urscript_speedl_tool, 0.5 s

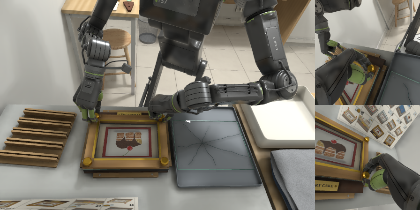R -163 595 464, 1 100 0, -29 1 -96, 16, tips 13 31 124, 24 62 125, 6 62 125, -10 40 59, -21 40 53. L 64 593 467, -1 100 0, 81 1 -58, 15, tips 17 -34 123, 23 -69 127, 6 -58 124, -10 -40 59, -21 -40 54. Base. Camera 1452, 7 75 66, 100 -9 0

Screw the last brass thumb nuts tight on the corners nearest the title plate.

speedl(in_tool([0.002, -0.001, -0.001, 0.00, 0.00, -1.24]), a=5) # right
rq_move(174) # right
set_thumb([-0.004, -0.038, 0.006]) # right
set_index([0.003, 0.022, 0.003]) # right
set_middle([0.000, 0.024, 0.004]) # right
set_ring([0.001, -0.001, 0.006]) # right
set_little([0.000, 0.000, 0.007]) # right
speedl(in_tool([0.004, -0.001, -0.001, 0.01, 0.00, -1.22]), a=5) # left
rq_move(173) # left
set_thumb([-0.002, 0.034, 0.006]) # left
set_index([0.002, -0.032, 0.004]) # left
set_middle([0.001, -0.027, 0.004]) # left
set_ring([0.000, 0.000, 0.006]) # left
set_little([0.000, 0.000, 0.007]) # left
set_base([0.000, 0.000, 0.000])
